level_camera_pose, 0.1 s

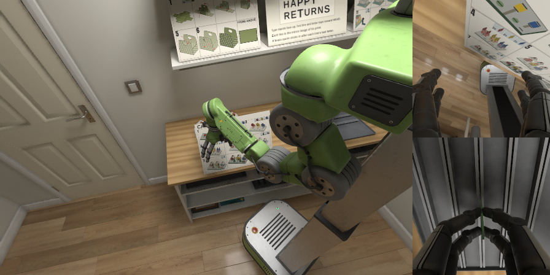R 705 863 1014, 0 100 1, 17 1 -99, 0, tips 18 -5 147, 18 8 147, -18 4 146, -18 -6 146. L -16 712 582, 0 100 0, 80 1 60, 126, tips 18 74 147, 18 -74 147, -18 -74 147, -18 74 147. Base. Camera 932, -7 73 68, 100 10 0
R676716503500600501517501401000t500500500i500500500m500500500r500500500 L496678396500600500580501560126t500500500i500500500m500500500r500500500 B500500500

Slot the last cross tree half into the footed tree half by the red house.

Rt500514492i500478489m500481490r500517491 L496678395500600500580500560126 B514528500
